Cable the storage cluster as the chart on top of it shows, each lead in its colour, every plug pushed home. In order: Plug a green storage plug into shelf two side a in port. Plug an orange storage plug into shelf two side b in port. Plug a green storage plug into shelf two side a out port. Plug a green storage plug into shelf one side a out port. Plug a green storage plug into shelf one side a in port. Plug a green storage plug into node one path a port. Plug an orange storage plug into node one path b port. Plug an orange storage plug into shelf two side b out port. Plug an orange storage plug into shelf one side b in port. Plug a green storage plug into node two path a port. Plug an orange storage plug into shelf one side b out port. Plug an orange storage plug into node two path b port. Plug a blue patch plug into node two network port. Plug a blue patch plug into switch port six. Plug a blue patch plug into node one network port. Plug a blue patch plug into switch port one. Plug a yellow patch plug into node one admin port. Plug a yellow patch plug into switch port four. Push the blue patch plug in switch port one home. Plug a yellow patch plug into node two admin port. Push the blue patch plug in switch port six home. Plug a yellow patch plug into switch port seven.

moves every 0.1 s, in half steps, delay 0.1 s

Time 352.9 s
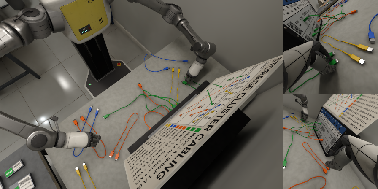C568 R439692269525597504597475495014t515529634i517572636m507547580r489544571e337608304 L578736375500600499553501585007t516465634i516431636m507453580r489457571e547683468

Lt500501500
Lt501491497i502514495m500500499r500500499
Lt502481493i504524491m500500496r500500497
L502504506t503472489i506530487
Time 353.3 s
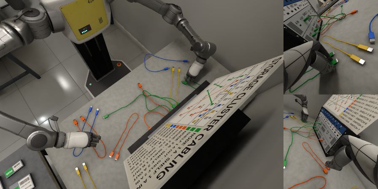C568 R439692269525597504597475495014t515529634i517572636m507547580r489544571e337608304 L578736375500600499553501585004t516464634i517434636m507453580r489456570e547683468

L502492506t503473489r500500497
L502478506t502474490i505528488m500500497r500500497
L500468504t503474489m500500497r500500497
L498470502t503474489m500500497r500500497
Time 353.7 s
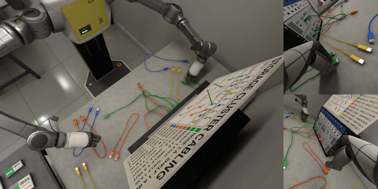C568 R440692269525597504597475495014t515529634i517572636m507547580r489544571e337608304 L579734376500600500553500585003t516463634i517435636m507452576r489456567e548682469

L498482502t503474489m500500497r500499497
Lt503474490m500500497r500499497
Lt503474490m500500497r500499497
Lt503474490m500500497r500499498
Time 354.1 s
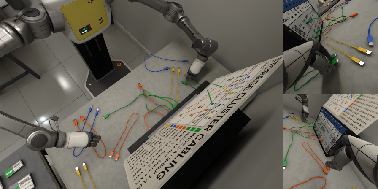C568 R439692269525597504597475495014t515529634i517572636m507547580r489544571e337608304 L578730376500600500553500585003t516463634i519435636m507452572r489456563e549681470

Lt503474490m500500497
Lt503474490m500499497r500498499
L498498500t503474490
Lt504474490
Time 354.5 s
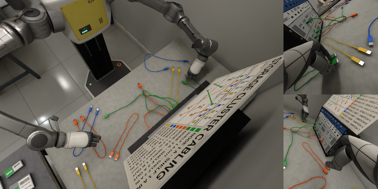C568 R440692269525597504597475495014t515529634i517572636m507547580r489544571e337608304 L578730376500600500553500585003t516463634i519435636m507452568r489454561e549681470

Lt504474490
Lt504474489
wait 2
L498478502
L498460502500502500500
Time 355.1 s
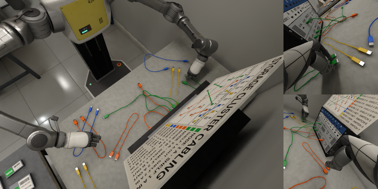C568 R440692269525597504597475495014t515529634i517572636m507547580r489544571e337608304 L578730376500600500553500585003t516463634i519435636m507451568r489453560e549681469

L500460504500512500500
L502472506500524500500
L504486508500540500500
L506496510500554500500
